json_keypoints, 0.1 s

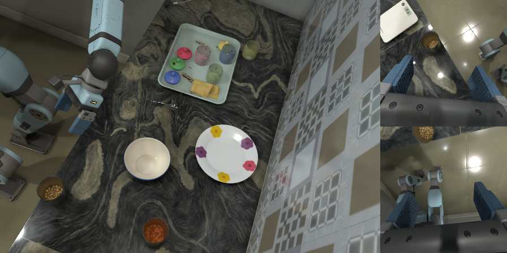R 491 -326 346, 0 0 -100, 0 -100 0, 94. L 584 -117 253, -27 -67 -69, -77 58 -27, 94. Camera 919 -474 1046, -3 51 -86, 93 33 16
{"right": {"points": [491.4, -325.7, 465.9, 491.6, -268.5, 346.0, 491.3, -382.5, 345.9]}, "left": {"points": [615.7, -36.3, 335.4, 539.7, -84.1, 237.5, 627.6, -150.1, 267.9]}}

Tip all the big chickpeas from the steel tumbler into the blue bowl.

{"right": {"points": [491.5, -325.9, 465.7, 491.7, -268.7, 345.8, 491.5, -382.7, 345.6]}, "left": {"points": [612.2, -47.3, 304.4, 534.9, -111.4, 217.4, 631.4, -165.0, 246.0]}}
